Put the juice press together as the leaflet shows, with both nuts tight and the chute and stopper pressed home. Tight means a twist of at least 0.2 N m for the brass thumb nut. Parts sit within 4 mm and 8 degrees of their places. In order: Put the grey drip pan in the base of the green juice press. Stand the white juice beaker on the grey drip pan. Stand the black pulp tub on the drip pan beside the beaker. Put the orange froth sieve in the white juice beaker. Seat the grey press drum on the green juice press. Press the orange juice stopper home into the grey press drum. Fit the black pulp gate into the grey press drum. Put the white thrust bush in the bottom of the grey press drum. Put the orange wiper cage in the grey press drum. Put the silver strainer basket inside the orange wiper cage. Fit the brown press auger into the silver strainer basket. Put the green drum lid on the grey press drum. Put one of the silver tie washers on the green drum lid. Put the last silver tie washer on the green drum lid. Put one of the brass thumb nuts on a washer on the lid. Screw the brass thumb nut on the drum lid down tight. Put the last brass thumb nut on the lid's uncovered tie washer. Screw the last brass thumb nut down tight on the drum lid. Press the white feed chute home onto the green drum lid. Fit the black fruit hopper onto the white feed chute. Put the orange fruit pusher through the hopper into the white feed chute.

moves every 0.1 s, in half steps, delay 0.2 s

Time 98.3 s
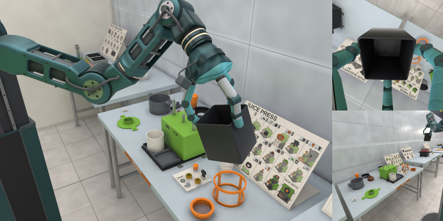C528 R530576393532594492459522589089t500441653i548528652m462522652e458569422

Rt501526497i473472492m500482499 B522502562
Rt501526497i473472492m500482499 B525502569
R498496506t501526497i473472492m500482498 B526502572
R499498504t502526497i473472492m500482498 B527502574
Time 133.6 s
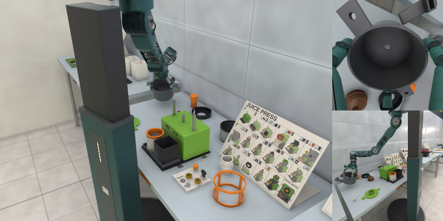C528 R485674676506590544587475541133t500426654i565537654m436537654e482613594

R515452533499440467500i457477500m543476499
R516452527497440467500i457477500
R517454523495440465500i457477500m543476499
R515452519495440465500i457477500m543476499
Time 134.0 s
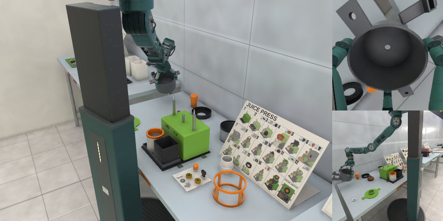C528 R489664683507588547552457574133t500426654i565537654m436537654e482602604

R514452512495440467500i457477500m543476499
R513452508495440467500i457477500m543476499
R514452504497440465500i457477500m543476499
R512454498497440465500i457477500m543476499
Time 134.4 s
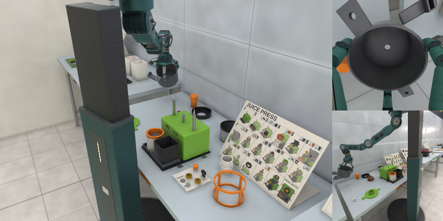C528 R493655686507588547501453588133t500426654i565537654m436537654e479594610

R511456494495440467500i457477500m543476499
R512452490493442467500i457477500m543476499
R510454485493442467500i457477500m543476499
R509454483488440470500i457477500m543476499
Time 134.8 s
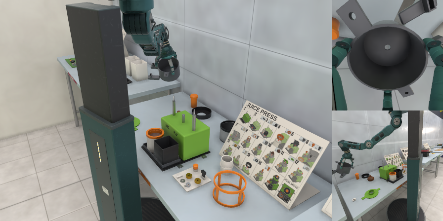C528 R496645685509588546451463579133t500426654i565538654m436537654e475598607

R507456479482442473500i457478500m543476499
R508456477475442478500i457478500m543476499
R506460477468442483500i457478500m543476499
R507458479466444487500i457478500m543476499
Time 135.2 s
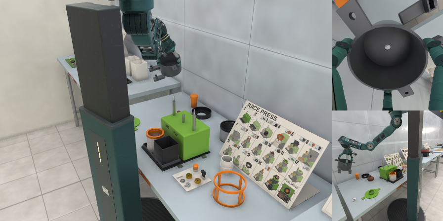C528 R497636681507592538415486551133t500426654i565538654m436537654e473601606

R506458477463444492500i457478500m543476499
R504460476464446496500i457478500m543476499
R504464476465450501500i457478500m543476499
R505474483473462502500i457478500m543476499
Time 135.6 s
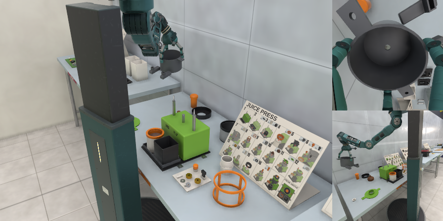C528 R498627676503599514401501513133t500426654i565538654m436537654e474596609

R504482488485474504500i457478500m543476499
R501490494493488503500i457478500m543476499
Ri457478500m543476499
Ri457478500m543476499
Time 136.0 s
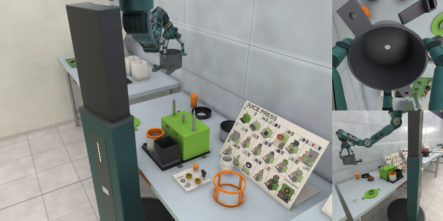C528 R499624673500600500400500491133t500426654i565538654m436537654e476593611

R498498498500500500500i457478500m544476499
Ri457479500m544476499
Ri457479500m544476499
Ri457479500m544476499 B495500500
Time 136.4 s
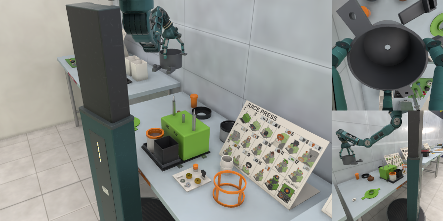C528 R499624672500600500400500491133t500426654i565538654m436537654e475593611

Ri457479500m544476499 B485500500
Ri457479500m544476499 B474500500
Ri457479500m544476499 B464500500
Ri456479500m544476499 B455500500
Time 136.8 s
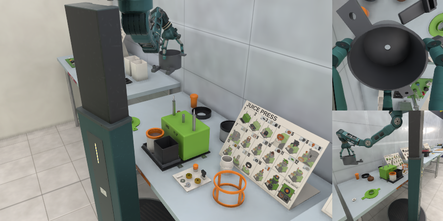C528 R496624669500600500400500491133t500426654i565538654m436537654e471593606

Ri456479500m544476499 B448500500
Ri456479500m544476499 B442500500
Ri456479500m544476499 B437500499
R500496498498500500500i456479500m544476499 B433500499
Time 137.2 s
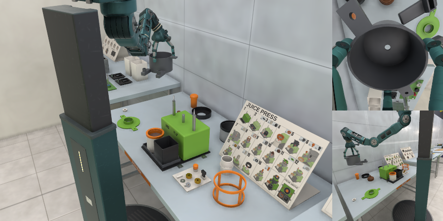C528 R480624652500600501400500491133t500426654i565537654m436537654e456593591

Ri456479500m544476499 B433500500
Ri456479500m544476499 B433500500
Ri456480500m544476499 B436500500
Ri456480500m544476499 B439500500
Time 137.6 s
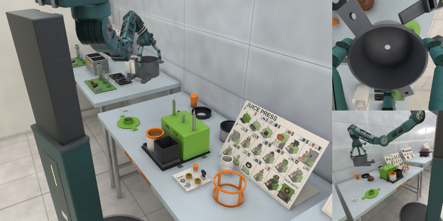C528 R460623631500600500400500491133t500426654i565537654m436537654e436592570

Ri456480500m544476499 B445500500
Ri456480500m544476499 B452500499
Ri456480500m544476499 B461500499
Ri456480500m544476499 B470500500
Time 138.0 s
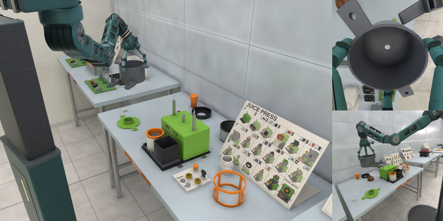C528 R443623613500600500400500492133t500426654i565538654m436537654e419593552

Ri456480500m544477499 B481500500
Ri456480500m544477499 B491500500
Ri456480500m544477499 B498500495
Ri456480500m544477499 B501500484
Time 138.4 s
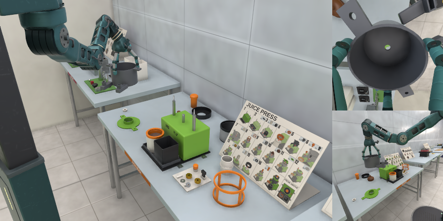C528 R436623606500600500400500492133t500426654i565538654m436537654e413593545

Ri456480500m544477499 B501500470
R503496496i456480500m544477499 B500500457
Ri456480500m544477499 B500500446
Ri456481500m544477499 B500500437
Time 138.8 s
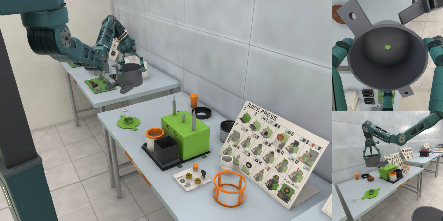C528 R449624603500600500400500500133t500426654i565538654m436537654e420593544

R502498498i456481500m544477499 B500500430
Ri456481500m544477499 B500500427
Rt499531502i456481500m544477499 B500500425
R500496498i456481500m544477499 B500500426
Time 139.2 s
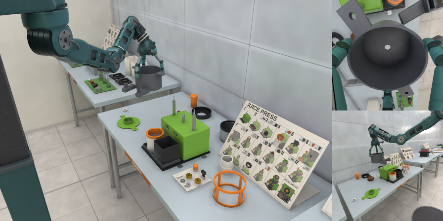C528 R478624588500600500402500520133t500426654i565538654m436537654e438593536

Ri456481500m544477499 B500500430
Ri456481500m544477499 B500500436
Ri456481500m544477499 B500500445
Ri456481500m544477499 B500500455
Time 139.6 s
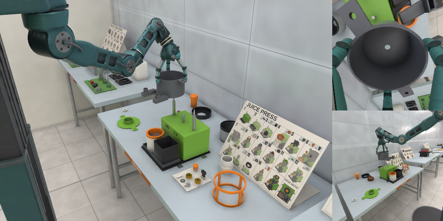C528 R504624566500600500408500540133t500426654i565537654m436537654e453593524

R496498502i456481500m545477499 B500500467
Rt499531502i456481500m545477499 B500500480
R496498502t499531502i456481500m545477499
R497496504t499531502i456481500m545477499
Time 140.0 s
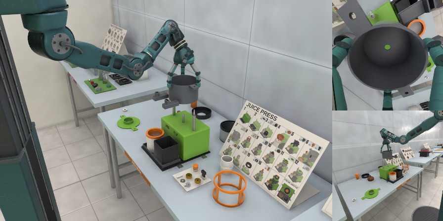C528 R515624554500600500413500550133t500426654i565537654m436537654e460593517

Rt499531502i456481500m545477499
Rt499531502i456481500m545477499
R499498498t499531502i456481500m545477499
Rt499531502i456481500m545477499
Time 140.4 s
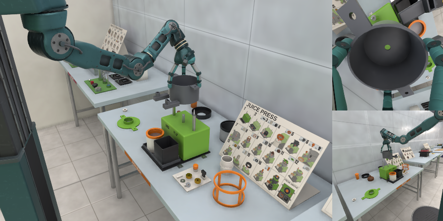C528 R515624555500600500413500550133t500426654i565538654m436537654e460592517

Rt499531502i456482500m545477499
Rt499531502i456482500m545477499
Rt499531502i456482500m545477499
Rt499531502i456482500m545476499
R500500500t499531502i456482500m545476499
R498512501t499531502i456482500m545476499
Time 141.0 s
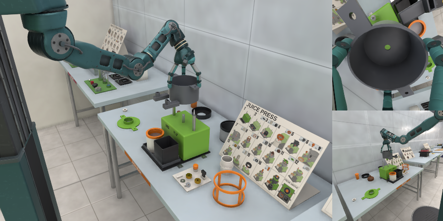C528 R515624555500600500413500550133t500426654i565538654m436537654e460592518

R495528503500498500500t499531502i456482500m545476499
R494548505t499531502i456482500m545476499
R495560504t499531502i456482500m545476499
R498564501t499531502i456482500m546476499
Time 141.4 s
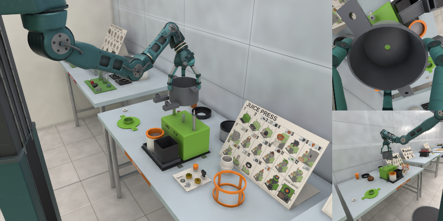C528 R514628555500600500413500549133t500426654i565538654m436537654e459595517

R499558498t499531502i456482500m546476498
R499540498t499531502i456482500m546476498
R499522498t499531502i456482500m546476498
R499508498t499531502i456482500m546476498
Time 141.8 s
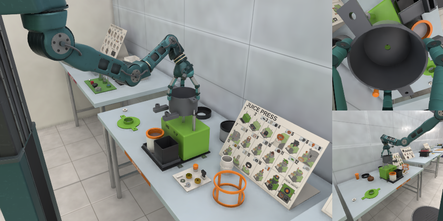C528 R514642556500600500413500549133t500426654i565538654m436537654e457599515

Rt499531502i456482500m546476498
R500496500t499531502i456482500m546476498
Rt499531502i456482500m546476498
R500496500501498502500t499531502i456482500m546476498
R502498499502496504500t499531502i456482500m546476498
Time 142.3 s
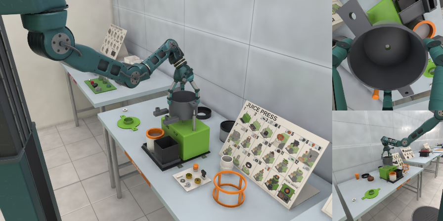C528 R514644555500600500413500549133t500426654i565538654m436537654e457600515

R502500499500496504500t499531502i456482500m546476498
R502502499t499531502i456482500m546476498
R500504500t499531502i456482500m546476498
R500508500t499531502i456482500m546476498
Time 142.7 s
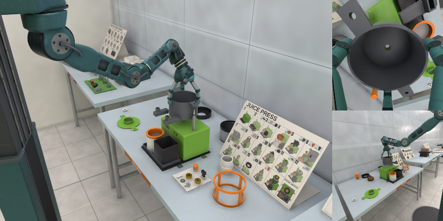C528 R514645556498600500412498547133t500426654i565538654m436537654e457599514

R499512498t499531502i456482500m546476498
R499518498t499531502i456482500m546476498
R499526498t499531502i456483500m546476498
R498532501t499531502i456483500m546476498
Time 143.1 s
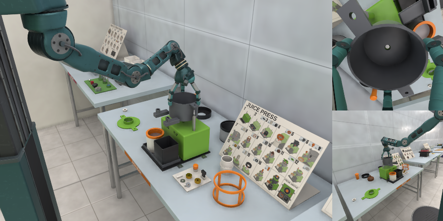C528 R514647556498600500412498547133t500426654i565538654m436537654e457600514

R498534501t499531502i456483500m546476498
R500526500t499531502i456483500m546476498
R499518498t499531502i456483500m547476498
R499510498t499531502i456483500m547476498
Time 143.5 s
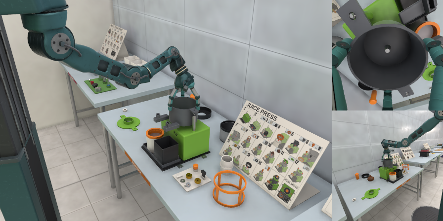C528 R514655556498600500412498547133t500426654i565538654m436537654e457600514

R499506498t499531502i456483500m547476498
R500502500t499531502i456483500m547476498
Rt499531502i456483500m547476498
Rt499530502i456483500m547476498
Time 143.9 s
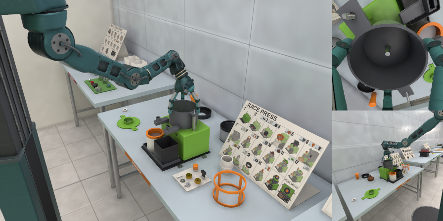C528 R514657556498600500412498547133t500426654i565538654m436537654e457601514

Rt499530502i456483500m547476498
Rt499530502i456483500m547476498
Rt499530502i456483500m547476498
R499502498t499520503i472488503m531484502
Rt500505501i493497502m507496502
Rt500499500i501500500m499500500
R500500500501500502500t500499500i501501500m499501500
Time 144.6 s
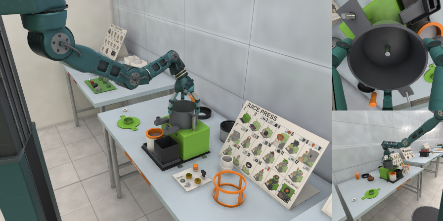C528 R514658556499600500412499547133t500425654i565538654m436537654e457601514

R500500500t500498500i501501500m499501500
Rt500498500i502501500m499501500
Rt500493500i503502500m496502500
Ri504502500m496503500
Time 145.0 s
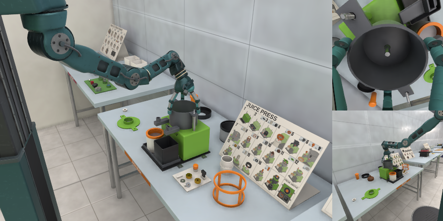C528 R514658556498600501412498547140t500422653i568540654m433539654e457601513

Ri503502499m496502499
Rt500499499i502501499m498501499
Rm498501499
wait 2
R500486500
R500472500
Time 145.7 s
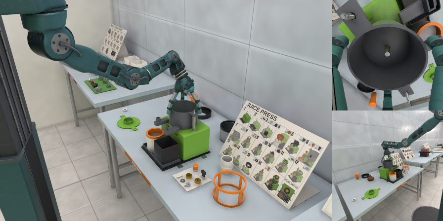C528 R514658556498600501412498547148t500416652i572542652m427542653e457601514

R500468500
R500470500
R500480500
hold
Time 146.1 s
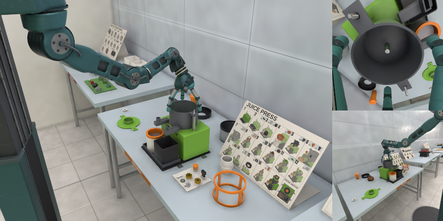C528 R514652556498600501412498547148t500416652i572542652m427542653e457600514

hold
hold
R500488500t500506500i495497500m505497500
R501472497t500512500i490494500m509495500
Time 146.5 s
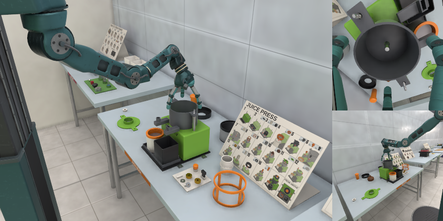C528 R514651556498600501412498547148t500416652i572542652m427542653e457600514

R506456484500496500500t500512500i490494500m510494500
R509450464500490500500t500509500i490494500m509495500
R517462434500482500500t500506500i490494500m509495500
R526478407500474500500t500505500i490494500m509495500
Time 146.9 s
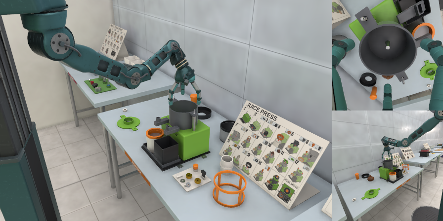C528 R515642552498600501410498544126t500429653i561535653m438536653e458601512

R529490390499468498500t500505500i490494500m509495500
R528498384499466498500t500506500i490494500m509495500
R525506383499466498500t500507500i490494500m509495500
R526514389500466500500t500508500i490494500m509495500
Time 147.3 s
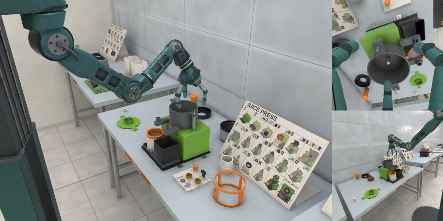C528 R521639530499600501403499523104t500436653i549528653m448530653e458612498

R521538407498470501500t500509500i490494500m510494500
R516564428497478499500t500509500i490494500m510494500
R509590455499486498500t500509500i489494500m510494500
R505606478500492500500t500509500i489494500m511494500
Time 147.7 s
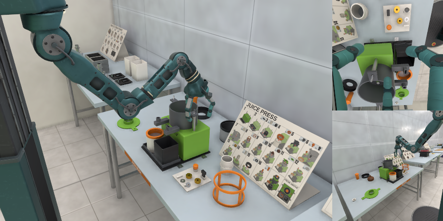C528 R526647509500600500400500501080t500446653i538522653m459523653e456620483

R501606488t500512500i489494500m511494500
R500598496t500512500i495497500m511494500
R499588498501500497500t500512500i495497500m505497500
R499580498t500512500i498499500m505497500
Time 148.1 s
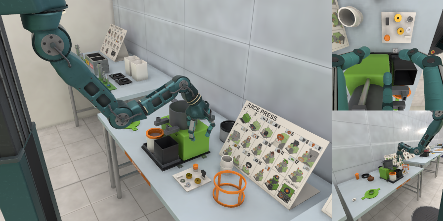C528 R526669506499600499400499497053t500459653i526515653m472516653e451625479

R500574500t500503499i493496498m506496498
R500574500t500511496i484491493m517490493
R500572500t500504500i501500500m500500499
R500566500t500507499i496498498m505497498
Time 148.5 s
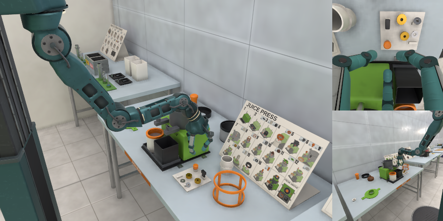C528 R526686506500600500400500497034t500469651i519511651m480511651e449626478

R500550500t500499502i509505503m492505503
R498532501
R500514500
hold
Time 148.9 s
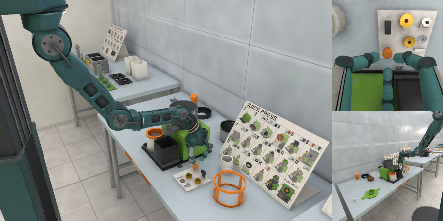C528 R526698506500600500400500497034t500473652i521512651m479512651e450625478

hold
hold
R500508500
R501518502
R501528502
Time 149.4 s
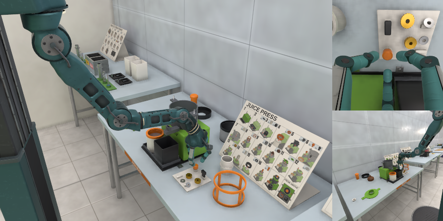C528 R526698506500600500400500497038t500473652i524514652m477513652e450625478

R500534500
R500528500
R500518500
hold
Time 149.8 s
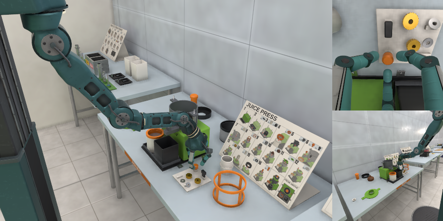C528 R526705506500600500400500497038t500473652i524514652m477513652e453624480

hold
R500500500
hold
Rt500503500i499499500m502499500
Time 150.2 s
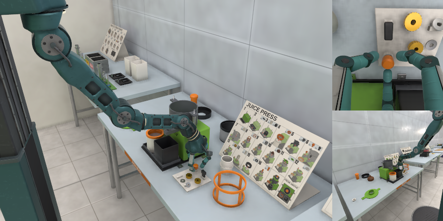C528 R526706506500600500400500497038t500473652i524514652m477513652e453623480

Rt500508500i494496500m506496500
Rt500511500i491495500m509495500
Rt500503499i497498499m503498499
Rt500511495i486492493m515492493
Rt500503499i497498499m504498499
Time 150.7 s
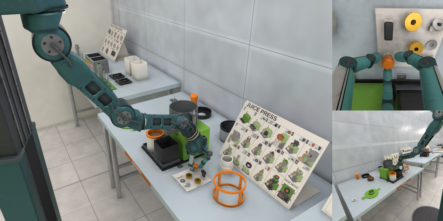C528 R526706506500600500400500497023t500481652i518510652m483510652e453623480

Rt500513495i485492493m515492493
Rt500521489i475485484m525485483
Rt500526484i468482476m532482475
Rt500524486i470483478m530483477
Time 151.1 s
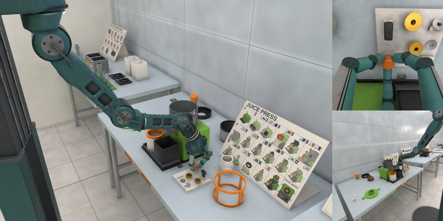C528 R526706506500600500400500497019t500483651i516509651m485509652e453623480

Rt500522487i472484480m528484479
Rt500522488m528484480
Rt500521488i472484481
Rm527485481
R500494500
R500484500i473485481
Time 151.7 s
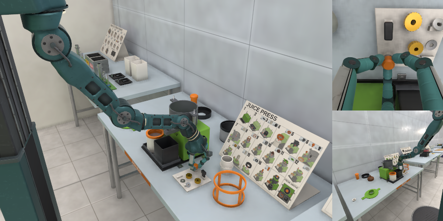C528 R526706506500600500400500497017t500484651i515509651m485509651e453623480

R500466500
R500448500
R500432500
R497422499
